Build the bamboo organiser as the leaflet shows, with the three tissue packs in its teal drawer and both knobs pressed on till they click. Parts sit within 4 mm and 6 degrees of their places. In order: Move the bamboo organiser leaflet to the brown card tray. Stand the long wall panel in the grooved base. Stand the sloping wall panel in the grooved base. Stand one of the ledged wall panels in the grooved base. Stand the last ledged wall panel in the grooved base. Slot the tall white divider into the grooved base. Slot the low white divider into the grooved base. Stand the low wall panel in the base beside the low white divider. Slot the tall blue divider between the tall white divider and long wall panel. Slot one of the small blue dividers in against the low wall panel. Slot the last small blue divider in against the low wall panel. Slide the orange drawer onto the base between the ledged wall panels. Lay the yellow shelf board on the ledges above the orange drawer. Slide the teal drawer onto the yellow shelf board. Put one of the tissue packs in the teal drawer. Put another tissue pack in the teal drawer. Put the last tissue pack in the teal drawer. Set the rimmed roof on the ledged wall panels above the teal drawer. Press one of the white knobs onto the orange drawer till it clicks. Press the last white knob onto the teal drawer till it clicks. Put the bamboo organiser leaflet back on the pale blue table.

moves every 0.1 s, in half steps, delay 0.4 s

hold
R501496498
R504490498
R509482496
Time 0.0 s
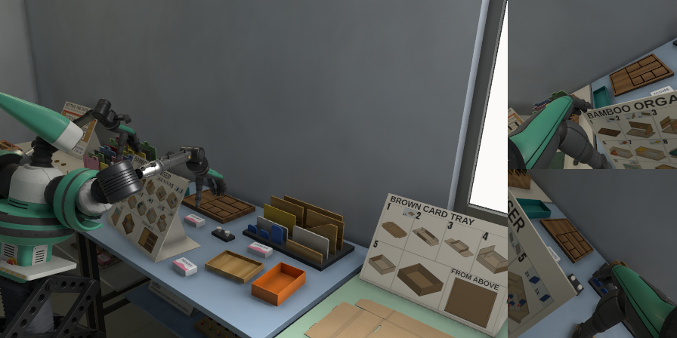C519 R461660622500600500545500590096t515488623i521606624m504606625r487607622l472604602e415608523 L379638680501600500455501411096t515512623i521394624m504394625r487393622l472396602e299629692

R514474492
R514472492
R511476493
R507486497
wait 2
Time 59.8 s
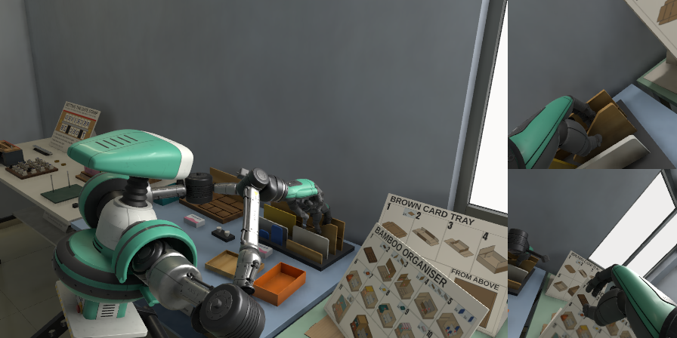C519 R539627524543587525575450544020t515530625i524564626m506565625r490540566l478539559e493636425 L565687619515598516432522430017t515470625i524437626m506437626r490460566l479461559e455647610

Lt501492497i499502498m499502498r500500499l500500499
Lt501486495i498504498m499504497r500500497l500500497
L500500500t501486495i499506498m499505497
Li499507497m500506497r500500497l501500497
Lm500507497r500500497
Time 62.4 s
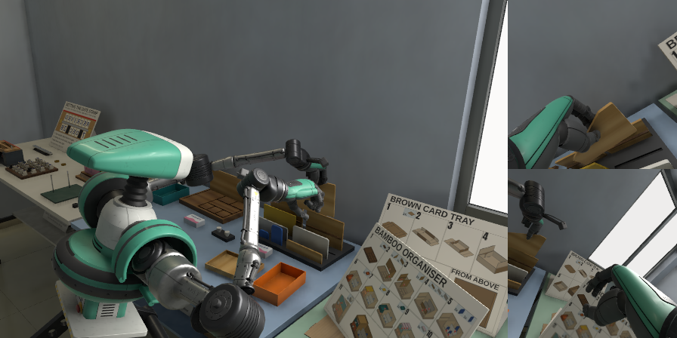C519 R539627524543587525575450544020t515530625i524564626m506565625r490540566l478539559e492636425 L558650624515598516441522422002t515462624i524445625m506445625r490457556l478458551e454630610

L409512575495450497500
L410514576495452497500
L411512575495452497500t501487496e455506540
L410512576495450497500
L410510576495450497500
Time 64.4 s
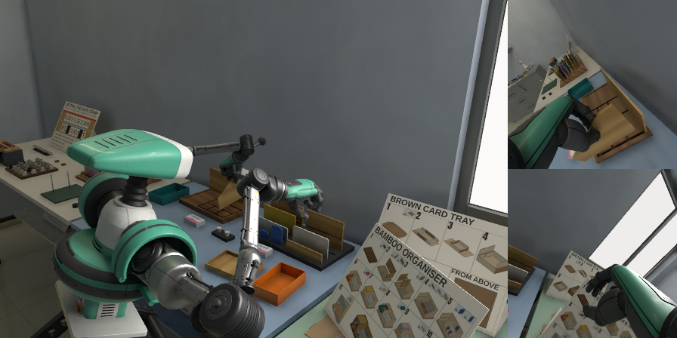C519 R539627524543587525575450544020t515530625i524564626m506565625r490540566l478539559e492636425 L482669688507598516572507431002t515462624i523445625m506445625r490457556l478458551e415633645

hold
hold
hold
L503500500t500486495m500505498
L504502502501502502500
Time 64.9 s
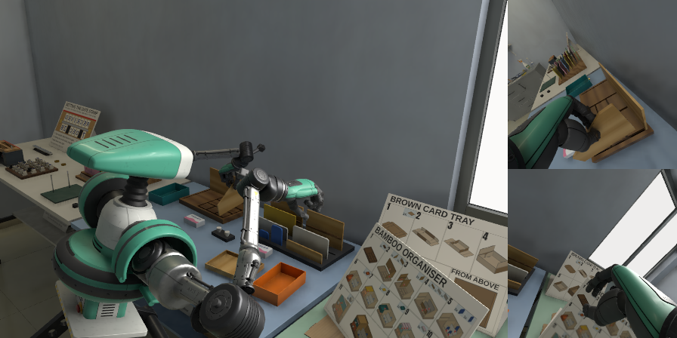C519 R539627524543587525575450544020t515530625i524564626m506565625r490540566l478539559e492636425 L482674688506599516572506431002t515462624i523445625m506445625r490457556l478458551e414635645

L507506505504502502500
L508508507
L511508507504500502500
L510506510504502502500
L512506509504502502500
L509506508506502501500
L508506507
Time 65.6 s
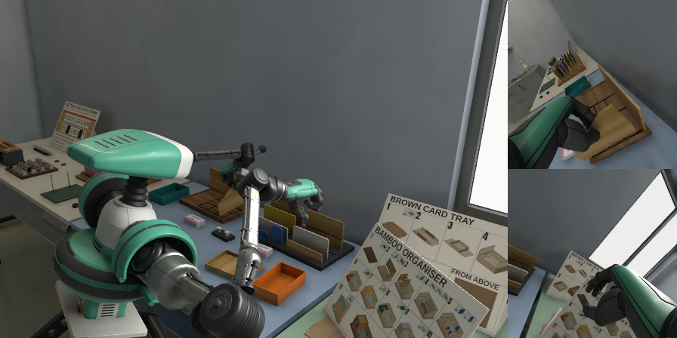C519 R539627524543587525575450544020t515530625i524564626m506565625r490540566l478539559e492636425 L483675689506598517571508430002t514462624i523446625m506445625r490457556l478458551e416636645

L507504505503500500500
L504502502
hold
hold
hold
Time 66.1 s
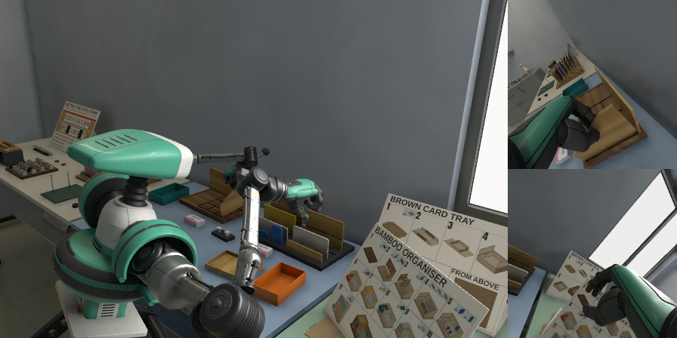C519 R539627524543587525575450544020t515530625i524564626m506565625r490540566l478539559e492636425 L486677692504598521570512430002t514462624i523446625m506445625r490457556l478458551e419637644

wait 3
L500496500500498500500
L500496500500496500500t502487495
L500498500500494503500
L500500500500494503500
hold
hold
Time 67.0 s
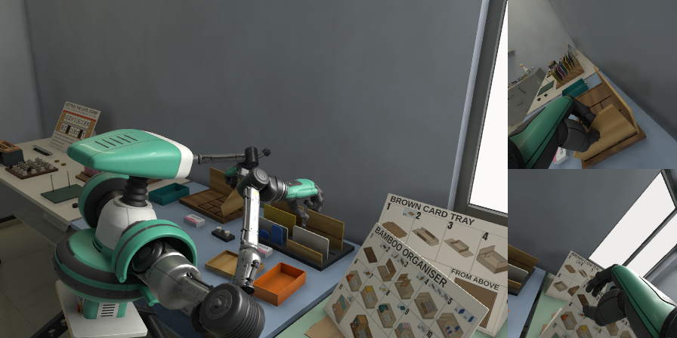C519 R539627524543587525575450544020t515530625i524564626m506565625r490540566l478539559e492636425 L486678692504598521571512430002t514462624i523446625m506445625r490457556l478458551e420637643

hold
hold
hold
hold
hold
hold
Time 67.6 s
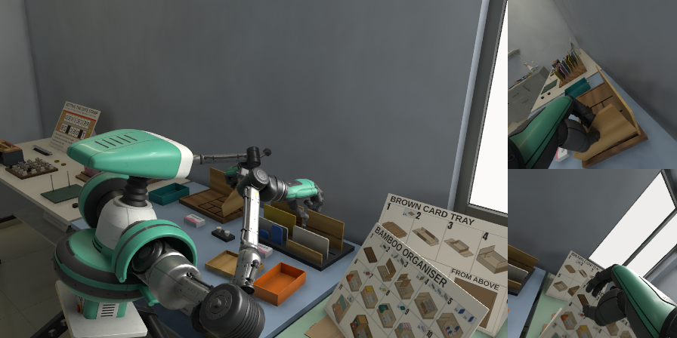C519 R539627524543587525575450544020t515530625i524564626m506565625r490540566l478539559e492636425 L486678692502598521573513433002t515462624i523446625m506445625r490457556l478458551e422637642

hold
L499500498501500502500
L499502498
L499504498
L500504500
L500504500498500501500
L500506500
L501506502497500502500
L502506503495500504500
L504506505492500506500
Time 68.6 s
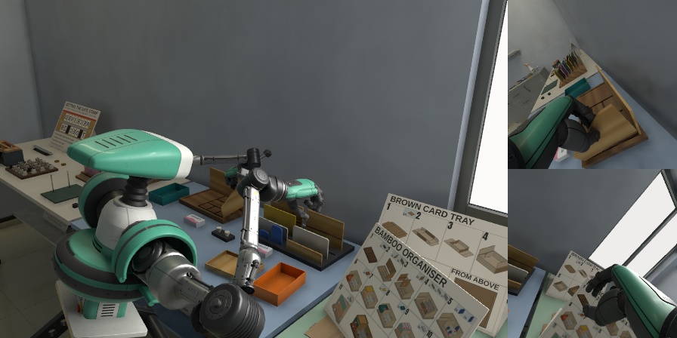C519 R539627524543587525575450544020t515530625i524564626m506565625r490540566l478539559e492636425 L486679692501598521573514433002t515462624i523446625m506445625r490457556l478458551e422637642

L505508506493500508500
L508508507493500508500
L508508507495500507500
L505506506494500505500
L505506506494500505500
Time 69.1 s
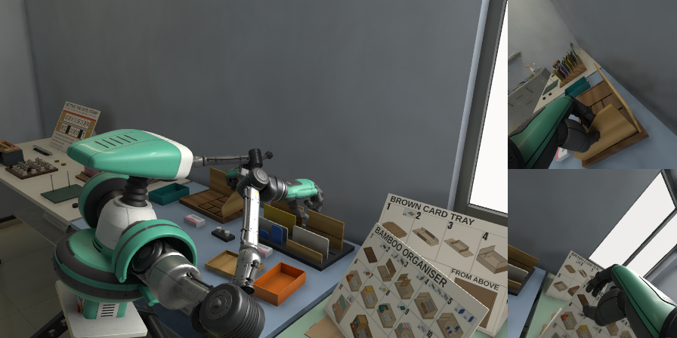C519 R539627524543587525575450544020t515530625i524564626m506565625r490540566l478539559e492636425 L487681692498599517572513432002t515462624i523446625m506445625r490457556l478458551e424638641

L507508505497500505500
L505508503498500504500
L502508503
L500506503498500501500
L500504500
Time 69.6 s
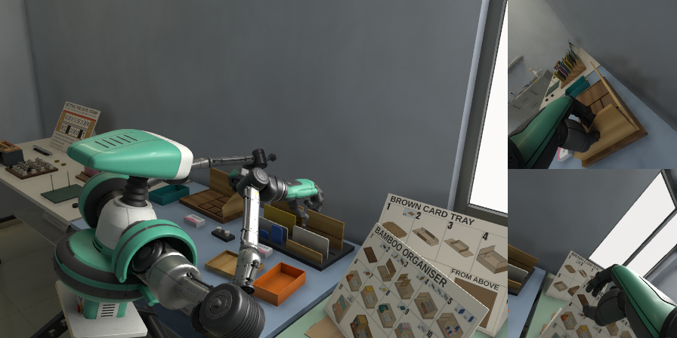C519 R539627524543587525575450544020t515530625i524564626m506565625r490540566l478539559e492636425 L488683694492599511572513432002t515462624i523446625m506445625r490457556l478458551e431639637

hold
hold
hold
Lt501490497i499505498m500504498
Lt500497499i500502499m500502499
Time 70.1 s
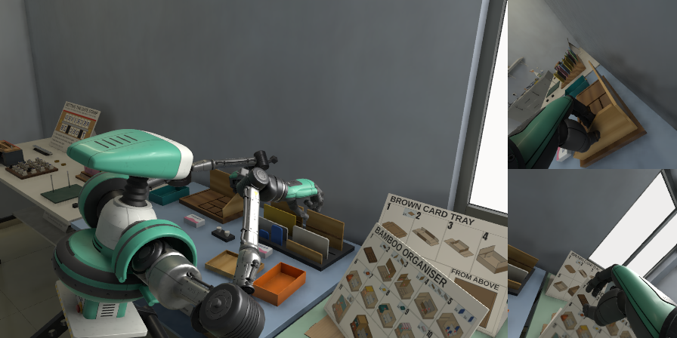C519 R539627524543587525575450544020t515530625i524564626m506565625r490540566l478539559e492636425 L489685694490599510572514432002t515462624i523446625m506445625r490457556l478458551e434640635

Lt500501500i500499500m500499500
Lt500501500i500498500
Lt500501500i500498500m500498500
Lt500502500i500497500m500497500
Lt500505500i500494500m500494500r500501501l500501501
Li500494500m500494500r500501502
Lr500502506l501502505
Lr500501504l501501504
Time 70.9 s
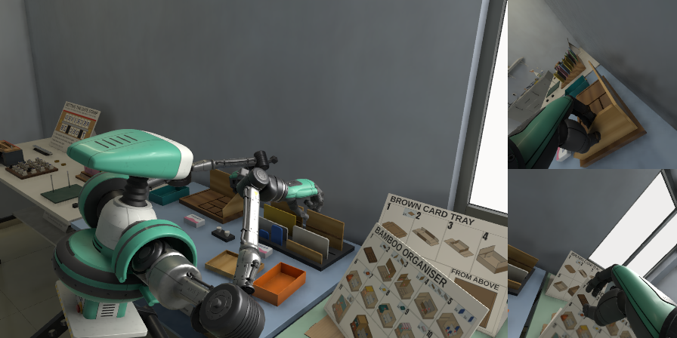C519 R539627524543587525575450544020t515530625i524564626m506565625r490540566l478539559e492636425 L489685694490599510571514431006t515464624i524443625m506443625r490457556l478458551e434640635

hold
Lr500500502l500500502
Lt500501500
Lr500500502
Lr500500502l501500502
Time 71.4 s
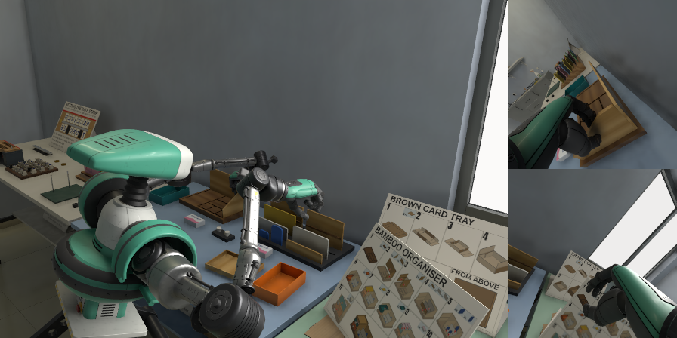C519 R539627524543587525575450544020t515530625i524564626m506565625r490540566l478539559e492636425 L489685694490599510571514432017t515469624i524437625m506437625r490459561l478460556e434640635

Lr500500502
L500496500r500500502
L500488500r500500502l500500501
L500474500500502500500
L502458499
L509448493500510503500e499470496
L520446484498520504500
L536456474498534507500
L550468466497546510500
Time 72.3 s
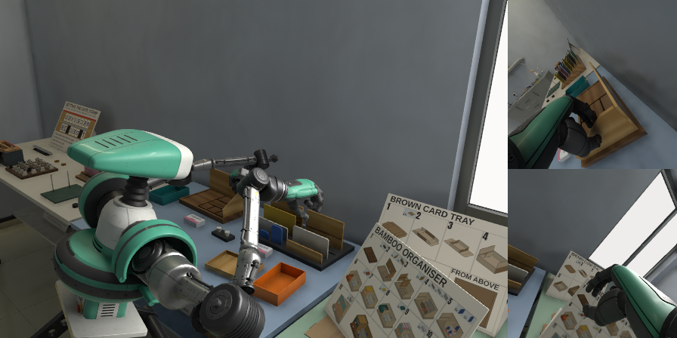C519 R539627524543587525575450544020t515530625i524564626m506565625r490540566l478539559e492636425 L489683694490599510571514431018t514470624i524437625m506437625r490459566l478461559e434639635

L559482459497556512500
L565490454496562514500
L567496452496564514500
L568496451496564514500e505488493
L567496450496564514500e505488493
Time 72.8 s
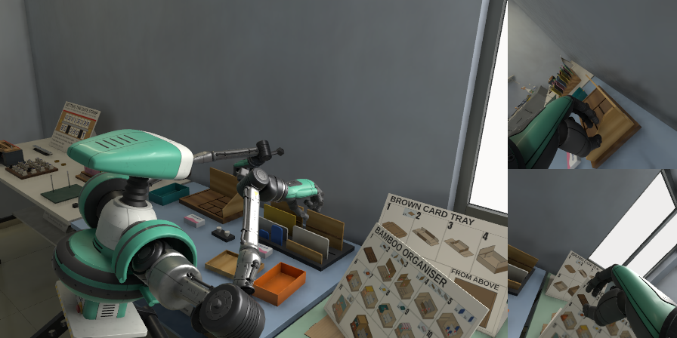C519 R539627524543587525575450544020t515530625i524564626m506565625r490540566l478539559e493636425 L495671690488599511554516417018t514470624i524437625m506437625r490459566l478461559e434633634

L567494450496564514500e504490492
L567496450496564514500e505492491
L568496451494564512500
L567498452496564511500
L562500456496560511500
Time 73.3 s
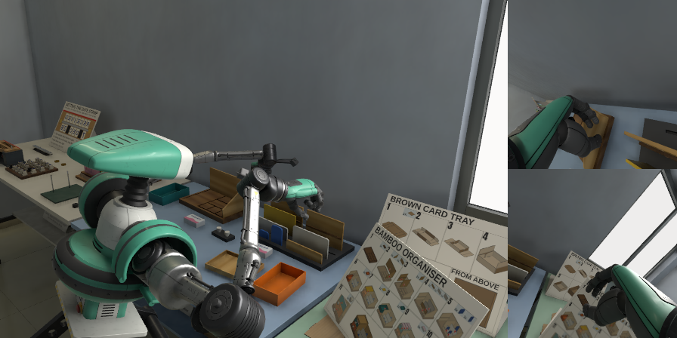C519 R539627524543587525575450544020t515530625i524564626m506565625r490540566l478539559e493636425 L512669678483597516500517401018t514470624i524437625m506437625r490459566l478461559e435631633

L553506461497552510500
L540512471496540508500
L526514482498526504500
L514512489498514501500
L505510496
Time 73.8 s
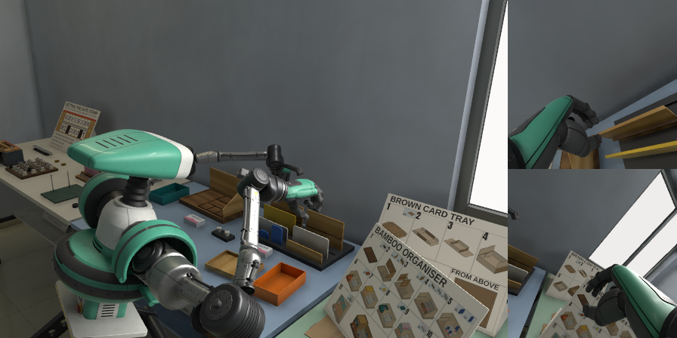C519 R539627524543587525575450544020t515530625i524564626m506565625r490540566l478539559e493636425 L529669666482596523446510416018t514470624i524437625m506437625r490459566l478461559e439630630

hold
hold
hold
hold
hold
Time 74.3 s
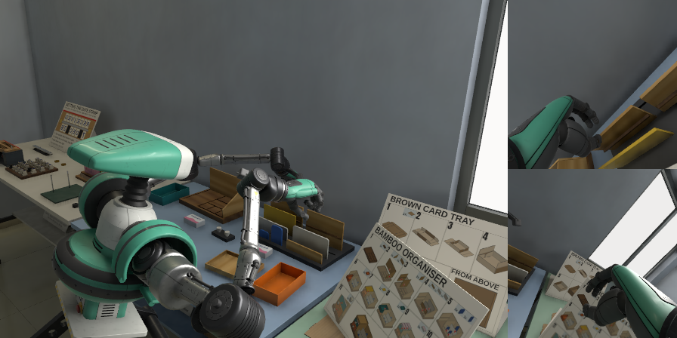C519 R539627524543587525575450544020t515530625i524564626m506565625r490540566l478539559e493636425 L536672661483595526429507429018t514470624i524437625m506437625r490459566l478461559e441632628

L499510498
L499522498502502499500
L500536500
L500540500
L502536499
L502524499
hold
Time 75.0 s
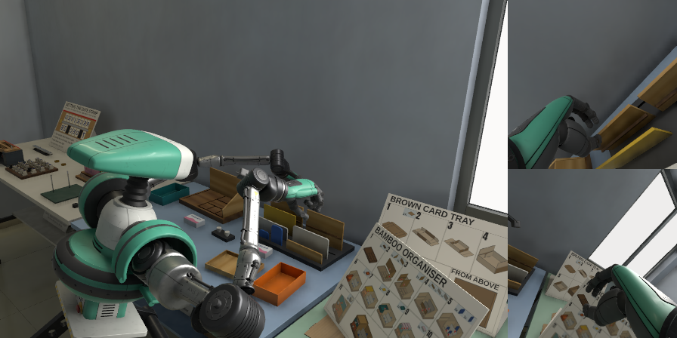C519 R539627524543587525575450544020t515530625i524564626m506565625r490540566l478539559e493636425 L536674661483595526429507430018t514470624i524437625m506437625r490459566l478461559e440633629

L499502498
hold
hold
hold
Lt501495500i500505500m500505500
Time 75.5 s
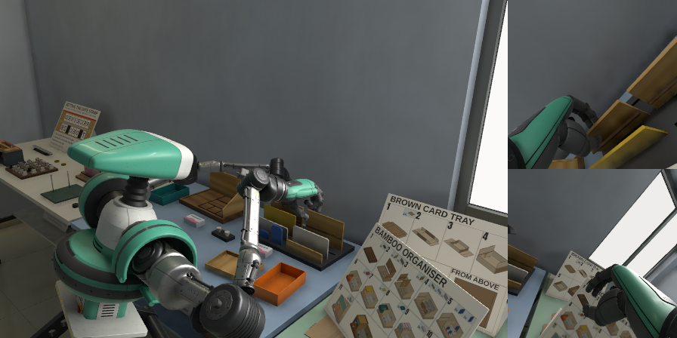C519 R540627524543587525575450544020t515530625i524564626m506565625r490540566l478539559e493636425 L536681662484595527429507430018t514470624i524437625m506437625r490459566l478461559e440636630

hold
Lt500495500i500505500m500505500
Lt500495500i500505500m500505500
Lt500495500i500505500m500505500
Lt500495500i500505500m500506500
Lt500497499i500502499m500502499
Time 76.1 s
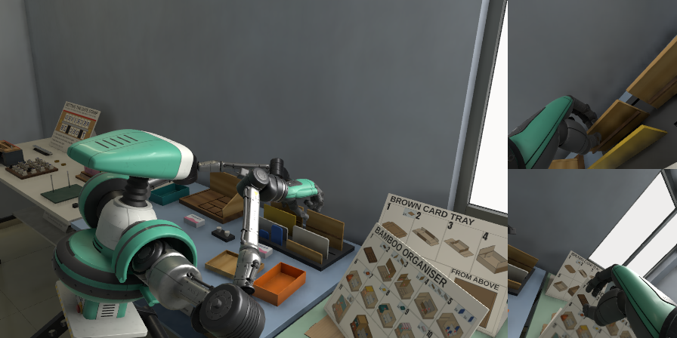C519 R539627524543587525575450544020t515530625i524564626m506565625r490540566l478539559e493636425 L536681661484595527429508430010t515466624i524441625m506441625r490459566l478461559e440636630

Lt501492497i499503499m499503498r500500499l501500499
Lt501486495i498505498m499505497r500500497l501500497
Lt502485494i498506497m499506496
Li498508497m500507496r500500497l501500497
Lt502486495r500500497
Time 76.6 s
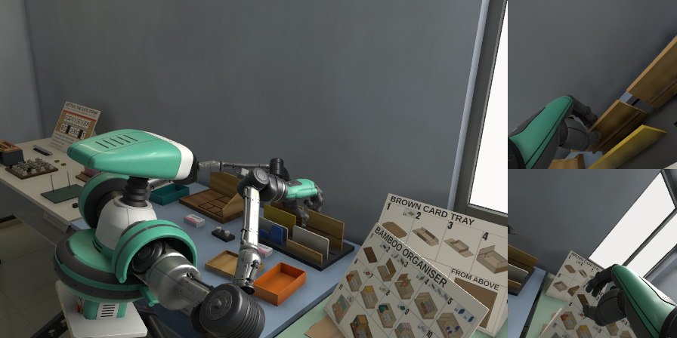C519 R539627524543587525575450544020t515530625i524564626m506565625r490540566l478539559e493636425 L536681661484595527429508430003t515463625i524445626m507445626r490459566l478461559e440636630

Ll500500498
Lm499507497r500500497l500500498
hold
Lt501486495r500499497l500499498
L500494500
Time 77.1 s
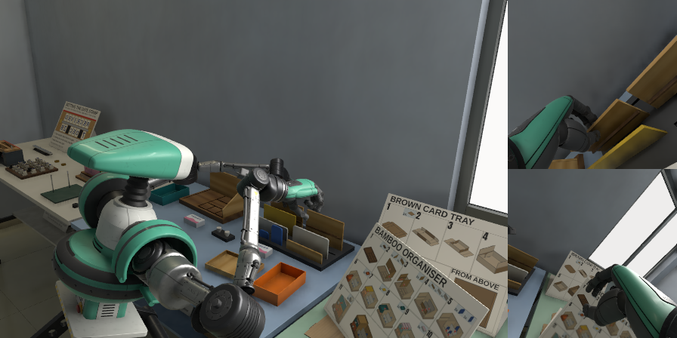C519 R539627524543587525575450544020t515530625i524564626m506565625r490540566l478539559e493636425 L536681661484595527429507430001t515462624i523445626m507445625r490460561l479461555e440636630

L500490500e500488497
L500482500r500499498l500499499
L499472498
L499456498
L500440500r500499499l500499499
L500424500503502500500
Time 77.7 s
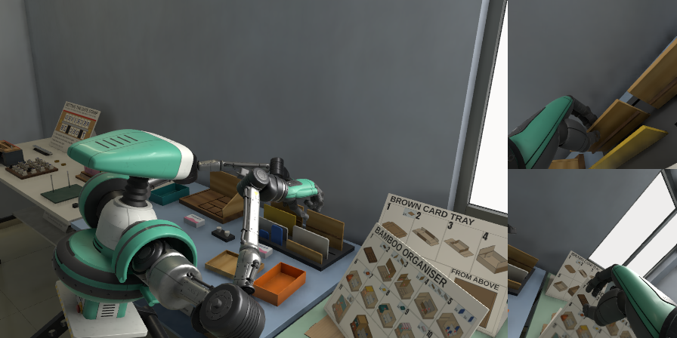C519 R540627524543587525575450544020t515530625i524564626m506565625r490540566l478539559e493636425 L536680662484595527429507430001t515462624i523446626m506445625r490459558l479459552e440636630

L500416497503504500500
L498416491502510499500
L499424486500518500500
L498438478503528500500e477470510
L499456473503538500500
